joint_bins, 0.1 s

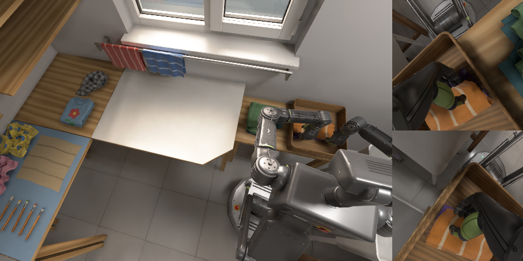R joints 76 32 -96 85 81 -77 -136, 520 -163 723, 56 10 -82, -81 -14 -57, 28, tips 15 25 124, 21 68 125, 4 69 125, -12 69 122, -28 70 109. L joints 71 12 -89 80 75 -84 -102, 482 19 725, 55 9 -83, 82 14 56, 29, tips 15 -25 125, 21 -69 126, 4 -69 125, -12 -69 121, -28 -71 109. Torso joints 332. Base. Camera -190 360 1887, 33 22 -92, 41 -91 -7

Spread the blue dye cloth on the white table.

128 128 128 128 131 125 128 75 128 128 128 128 128 128 128 128 128 128 128 128 128 128 128 127 128 129 128 131 126 128 76 128 128 128 128 128 128 128 128 128 128 128 128 128 128 128 128 128 128 128
